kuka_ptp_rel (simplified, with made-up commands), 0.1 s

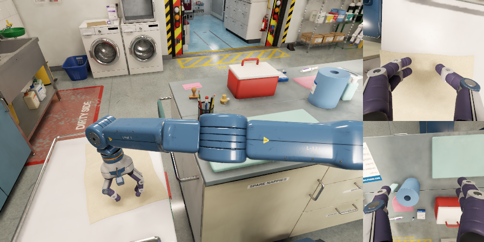R joints 162 0 76 0 -85 -90, 547 -225 423, 0 0 -100, 0 100 0, 126, tips 0 -75 146, 12 74 147, -12 74 147. L joints 142 78 39 -56 -83 -134, 296 781 96, -15 -8 -98, -14 99 -6, 46, tips 0 32 145, 12 -31 146, -12 -31 147. Torso joints 783. Camera -136 678 676, 79 -15 -59, -21 -98 -3

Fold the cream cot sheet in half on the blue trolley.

R: PTP_REL {A1 0.00, A2 0.05, A3 0.02, A4 -0.03, A5 0.02, A6 -0.01}
L: PTP_REL {A1 -0.91, A2 0.55, A3 0.15, A4 1.13, A5 1.21, A6 0.15}
L: GRIP(46.2)
